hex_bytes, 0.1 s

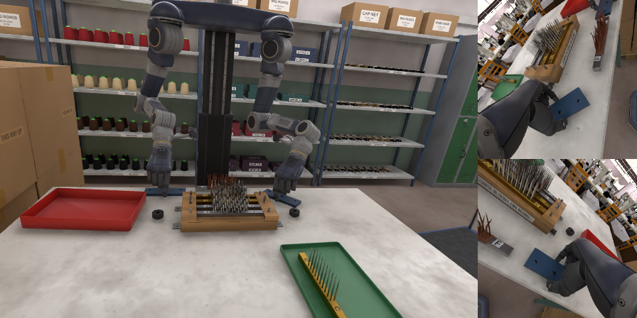R -208 402 793, 1 100 -1, 17 -1 -99, 28, tips 15 15 124, 15 73 125, 6 43 74, -10 40 66, -21 39 59. L 178 403 817, 0 100 0, 58 0 81, 23, tips 15 -21 124, 15 -76 125, 6 -43 67, -10 -40 59, -21 -40 54. Base. Camera 417, 3 33 94, 100 -8 0

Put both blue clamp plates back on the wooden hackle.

7F88057ED800800800E348008397E58027C57EB8008008008008008008008008008018037ED800800800E87800800800800800800800800800800800800800800800800800800
